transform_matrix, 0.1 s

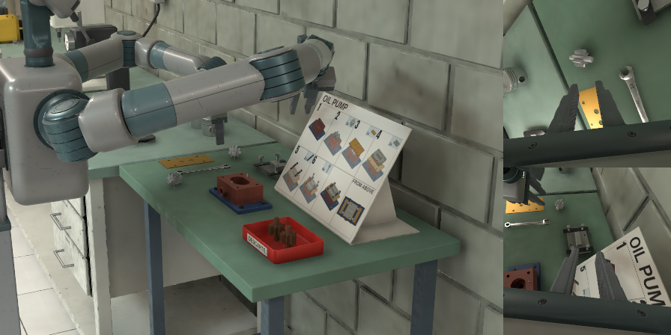R 729 11 235, 20 68 -71, 96 -28 0, 30. L 627 337 87, 23 45 -86, -23 -84 -50, 30. Camera -258 -1834 756, 40 86 -31, 91 -42 0
right matrix: 0.202 0.960 0.196 0.729 0.678 -0.282 0.679 0.011 0.707 -0.005 -0.708 0.235; gripper: 0.030
left matrix: 0.946 -0.229 0.231 0.627 -0.312 -0.838 0.448 0.337 0.091 -0.496 -0.864 0.087; gripper: 0.030

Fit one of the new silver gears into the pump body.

right matrix: 0.203 0.960 0.194 0.729 0.679 -0.281 0.678 0.012 0.705 -0.006 -0.709 0.235
left matrix: 0.952 0.161 0.261 0.638 0.010 -0.866 0.501 0.329 0.306 -0.474 -0.825 0.077
